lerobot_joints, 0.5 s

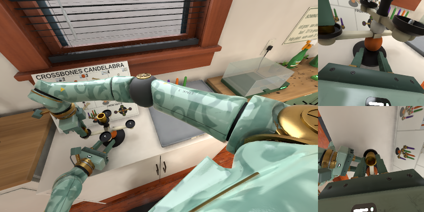R joints 88 -8 -85 50 -137 105 126, 558 61 109, 0 1 -100, 98 -21 0, 29. L joints 18 20 -38 98 64 -29 149, 499 0 27, 57 -76 -30, -80 -60 0, 41. Torso joints 278. Base. Head -37 48. Camera 152 -47 552, 54 -40 -74, -60 -80 0
{"right_j1.pos": 87.9, "right_j2.pos": -8.1, "right_j3.pos": -84.6, "right_j4.pos": 49.9, "right_j5.pos": -136.9, "right_j6.pos": 105.4, "right_j7.pos": 126.4, "right_grip.pos": 26, "left_j1.pos": 18.3, "left_j2.pos": 19.6, "left_j3.pos": -37.8, "left_j4.pos": 98.2, "left_j5.pos": 63.8, "left_j6.pos": -28.7, "left_j7.pos": 149.4, "left_grip.pos": 37, "t1.pos": 278.0, "forward.pos": 0.0, "left.pos": 0.0, "turn_left.pos": 0.0, "pan.pos": -36.6, "tilt.pos": 47.7}

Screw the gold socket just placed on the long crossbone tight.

{"right_j1.pos": 87.0, "right_j2.pos": -8.3, "right_j3.pos": -82.8, "right_j4.pos": 49.4, "right_j5.pos": -139.2, "right_j6.pos": 106.4, "right_j7.pos": 141.8, "right_grip.pos": 0, "left_j1.pos": 18.4, "left_j2.pos": 19.1, "left_j3.pos": -37.8, "left_j4.pos": 97.2, "left_j5.pos": 63.1, "left_j6.pos": -29.6, "left_j7.pos": 150.0, "left_grip.pos": 37, "t1.pos": 277.6, "forward.pos": 0.0, "left.pos": 0.1, "turn_left.pos": 0.0, "pan.pos": -36.5, "tilt.pos": 47.8}
